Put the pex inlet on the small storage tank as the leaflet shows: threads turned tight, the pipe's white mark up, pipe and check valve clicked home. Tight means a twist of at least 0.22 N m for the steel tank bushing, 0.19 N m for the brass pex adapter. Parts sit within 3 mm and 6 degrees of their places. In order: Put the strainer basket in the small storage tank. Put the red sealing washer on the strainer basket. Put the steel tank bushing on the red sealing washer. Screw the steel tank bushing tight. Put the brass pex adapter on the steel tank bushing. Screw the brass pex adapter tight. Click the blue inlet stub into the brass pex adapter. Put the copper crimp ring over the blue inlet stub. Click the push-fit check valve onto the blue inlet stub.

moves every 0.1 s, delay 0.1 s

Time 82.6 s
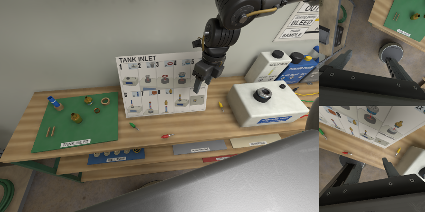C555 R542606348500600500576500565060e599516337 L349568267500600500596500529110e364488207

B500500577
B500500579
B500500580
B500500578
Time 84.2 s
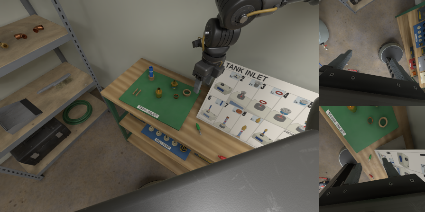C555 R543606348500600500576500565060e599516337 L349569268500600500596500529110e365488207

hold
R500500500
hold
hold
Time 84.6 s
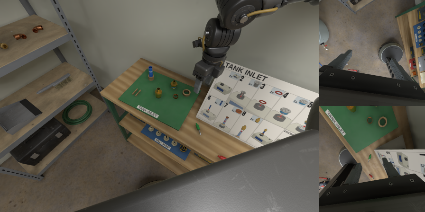C555 R543606348500600500576500565060e599516337 L350568268500600500596500529110e365488207

hold
R496503511500498500500
R490506524500495500500
R483511539500491500500
R479515549500487500500
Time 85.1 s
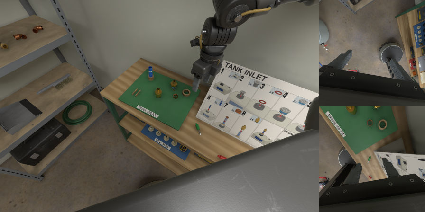C555 R540607354500600499573501569060e594518340 L349568268500600500596500529110e364488208

R477519555500484500500e461511517
R477522557501483500500e456512516
R477526556501483500500e454516515
R478530553501482501500
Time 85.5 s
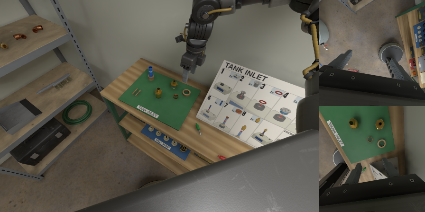C555 R531615376500600498556501583060e576523347 L349568268500600500596500529110e365488207

R480536548502483501500e457533513
R483541542502484500500e459543511
R488543530501487500500e468545508
R492540519501490500500e475538504
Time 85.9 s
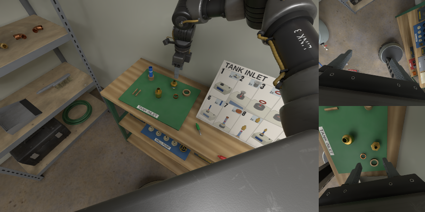C555 R524631394500600499536501593060e559539351 L350569268500600500596500529110e365488207

R496531509501494500500e485524502
R499521503501496500500
R500510501
hold
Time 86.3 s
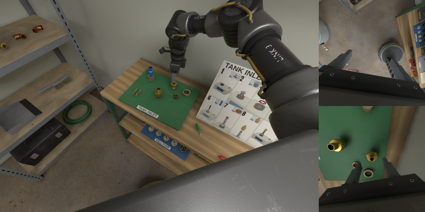C555 R523642398500600499528501596060e555547352 L349569268500600500596500529110e365488207

hold
R500500500
hold
R500504500
R500512500
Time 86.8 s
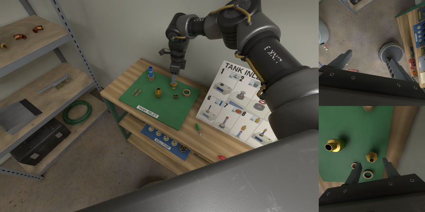C555 R523643398500600499528501596060e555547352 L349569268500600500596500529110e364488207

R499520500
R499524499
R500521500501500500500
R500518499
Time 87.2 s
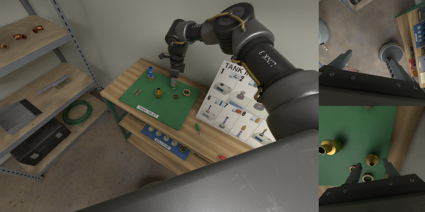C555 R522650398500600499528501596060e553552352 L349569268500600500596500529110e364488207

R500511500e500513499
hold
hold
hold
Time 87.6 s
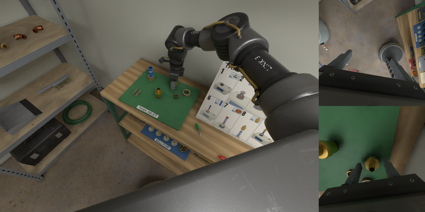C555 R522655398500600500528500596060e553557351 L349569268500600500596500529110e365488207

R500500499500500500468
hold
R500500500
hold
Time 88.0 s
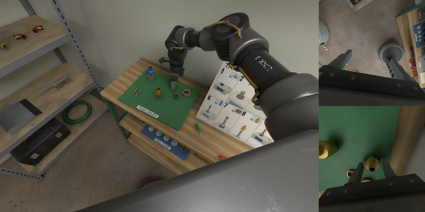C555 R522655398500600500528500596036e553557351 L349569268500600500596500529110e365488207

hold
hold
hold
R500500500500500500490
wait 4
R500487499500497500500
R501472497500491500500
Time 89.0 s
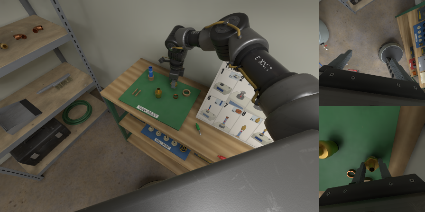C555 R522655398500600500527500596036e553556351 L349569268500600500596500529110e365488207

R505455490500480501500
R511446480500468500500
R516444469500459500500e541444494
R519449460499455500500
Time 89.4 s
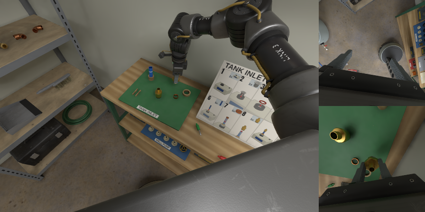C555 R525636392500600501494499600036e566538351 L349569268500600500596500529110e365488207

R522455453499453500500
R524459450499451500500e547468484
R525464448499452500500
R525467449499455500500
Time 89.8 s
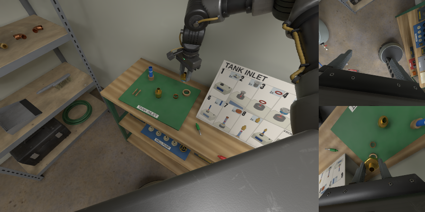C555 R532620376500600501440499580036e580525346 L349568268500600500596500529110e365488207

R522473453499463499500
R519478459499470499500
R514484469499479500500
R510490480499487500500
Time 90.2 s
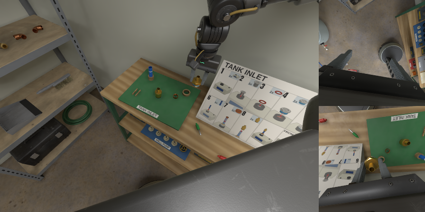C555 R542607355500600501406500534036e597515337 L349568268500600500596500529110e365488208

R505495490
hold
hold
R500500500
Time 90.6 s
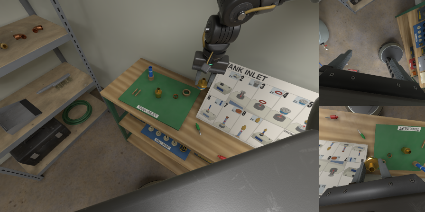C555 R544606352500600500404500526036e599515336 L349568268500600500596500529110e365488207

hold
B500500498
B500500491
B500500480
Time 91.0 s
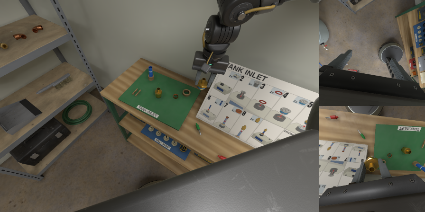C555 R544606352500600500404500527036e600515336 L349568268500600500596500529110e365488208

L501500501 B500500469
R501500500 B500500460
R502500500 B500500452
L501499501 B500500443
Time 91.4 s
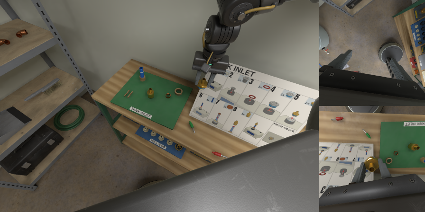C555 R544606351500600500404500527036e601515334 L350568268500600500596500529110e364488210

R501499499 B500500436
R501499499 B500500429
B500500425
B500500422
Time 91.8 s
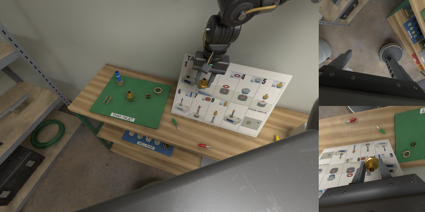C555 R544606351500600500404500527036e603515333 L350568268500600500596500529110e365488212

R501500500 B500500422
L500500500 B500500419
B500500421
B500500423
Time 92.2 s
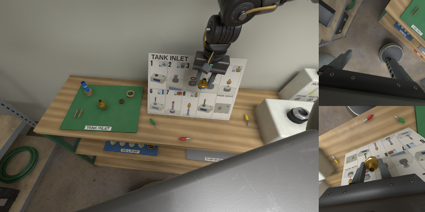C555 R544606351500600500404500527036e599515336 L350568268500600500596500529110e365488208

B500500427
B500500432
B500500439
B500500447
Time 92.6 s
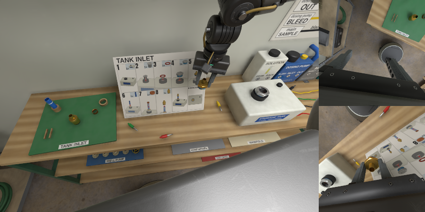C555 R544606351500600500404500527036e602515334 L350568268500600500596500529110e364488211

R499499499 L499500498 B500500454
B500500462
R499499500 B500500473
B500500483
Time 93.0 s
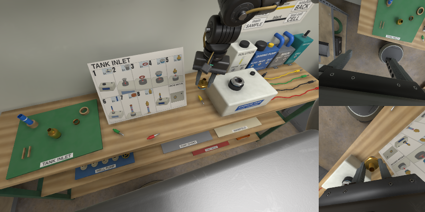C555 R544606351500600500404500527036e600515335 L349568268500600500596500529110e364488209

R498499500 L499500498 B500500493
hold
hold
hold
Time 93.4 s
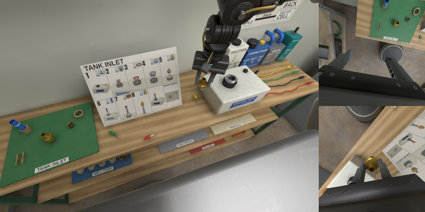C555 R544606351500600500404500527036e599515336 L349568268500600500596500529110e365488207

hold
hold
R512498507500493500500
R525496515500485500500
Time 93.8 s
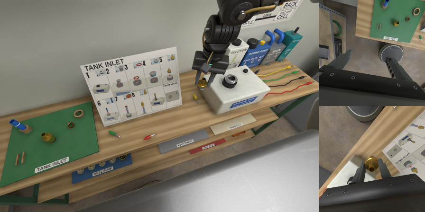C555 R544606352500600500403500526036e600515336 L349568268500600500596500529110e365488207

R540495524500474500500
R551495530500464500500
R557495534501456500500e528503483
R559498535501452500500e523502485
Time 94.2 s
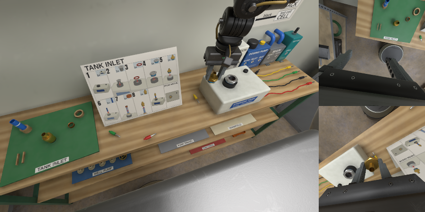C555 R561604362500600499401499485036e611517330 L349568268500600500596500529110e365488207

R557505534501452500500e516504490
R553513532501455500500
R542523526501462500500e508518501
R530530518501471499500e505522505
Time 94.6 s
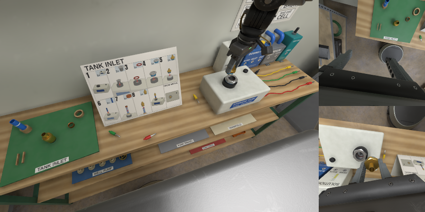C555 R584607375499600499430499428036e617521327 L349568268500600500596500529110e365488207

R516529509501481499500e504524506
R506522504501489500500e503518504
R501512500e502511502
Re501505501
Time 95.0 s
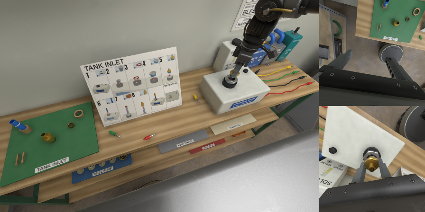C555 R589617378500600499449499414036e618527328 L349568268500600500596500529110e364488207

hold
hold
hold
R499500500
R499501500
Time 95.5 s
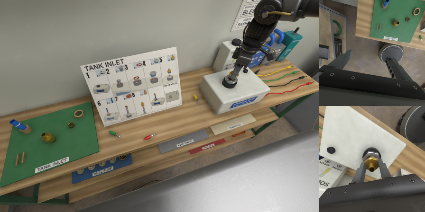C555 R589618378499600500450500413036e619529329 L349568268500600500596500529110e364488207

R499503500
R500504500
R500504500
R500504500
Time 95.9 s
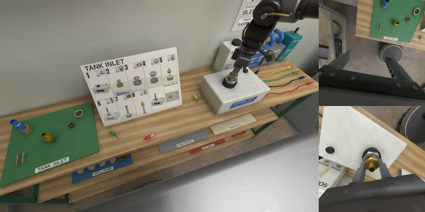C555 R589620379499600500450500413036e618529329 L349568268500600500596500529110e365488207

R500504500
R500505500
R500504500
R500505500
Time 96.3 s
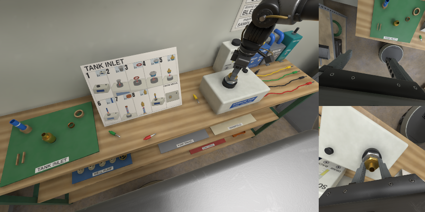C555 R589621379500600500450500413036e618530329 L349568268500600500596500529110e365488208

R500506500
R500500500
hold
R500500500500500500500
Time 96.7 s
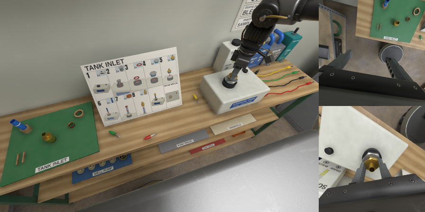C555 R589621379500600500450500413036e618530329 L349569268500600500596500529110e365488207

hold
hold
hold
R500500500500521500500
R500501500500542500500
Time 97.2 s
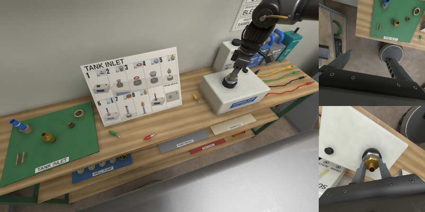C555 R589621379500600500442500418036e619530329 L349568268500600500596500529110e365488207

R500501500500553500500
R500501500500554500500
R500501500499554500500e500504501
R500501500499554500500
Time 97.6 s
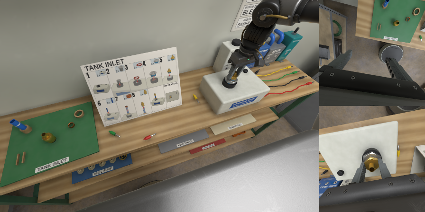C555 R589621379500600500404500471036e619533329 L349568268500600500596500529110e365488207

R500501500500554500500
R500501500499554500500
R500501500499554500500
R500501500500553500500e498498501
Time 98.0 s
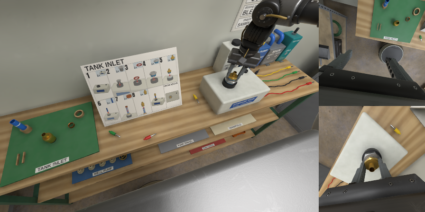C555 R589621379500600500415500553036e620536329 L349569268500600500596500529110e365488207

R500501500499554500500
R500501500499554500500e499500501
R500501500500555500500
R500501500500554500500e500500500
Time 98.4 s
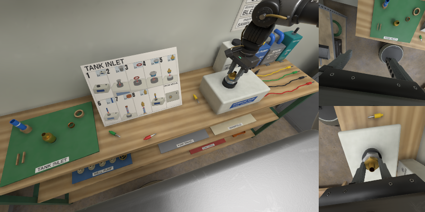C555 R589621379500600500467500594036e620535329 L349569268500600500596500529110e365488207

R500501500500554501500e499497500
R500501500500554501500
R500501500500554500500
R500501500500553501500e499497500
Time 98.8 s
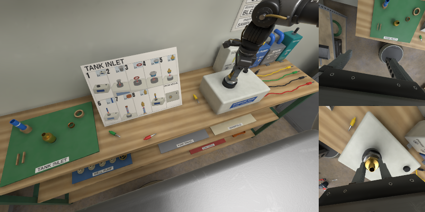C555 R589621379501600500550500587036e620536329 L349569268500600500596500529110e365488207

R500501500500553501500
R500501500500554500500
R500501500500555500500e501503500
R500501499500553501500e501498499
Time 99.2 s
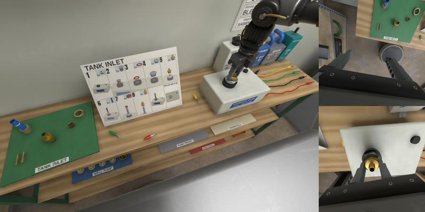C555 R589621379500600500593500538036e620535330 L349568268500600500596500529110e365488207

R500501499500554500500
R500502499500550500515e500500500
R500501499500533500500
R500501500500513500500
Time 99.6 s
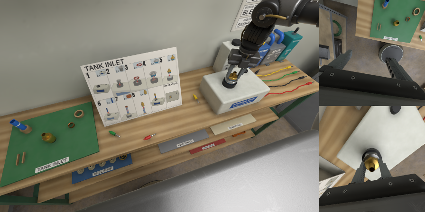C555 R589622378500600500594499465051e620535330 L349569268500600500596500529110e364488207

hold
R500500500500496501500
R500500500500477500500
R500500500500457500500
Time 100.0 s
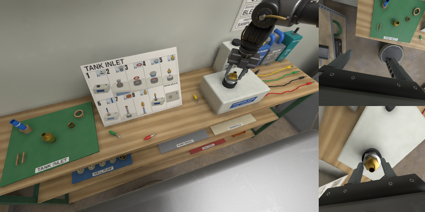C555 R589622378500600500597500474051e620535329 L349568268500600500596500529110e365488207

R500500500500446500500
R500500500500444500500
R500499500500443500500e498493500
R500499500500443500500
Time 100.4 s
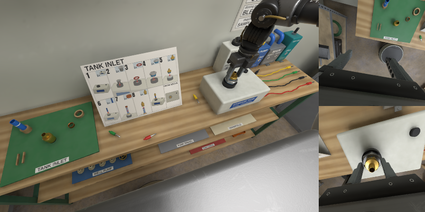C555 R589622379500600500587500550051e619533330 L349568268500600500596500529110e365488207

R500500500500443500500e499493499
R500500499500443501500
R500500499500444500500
R500500500500443500500
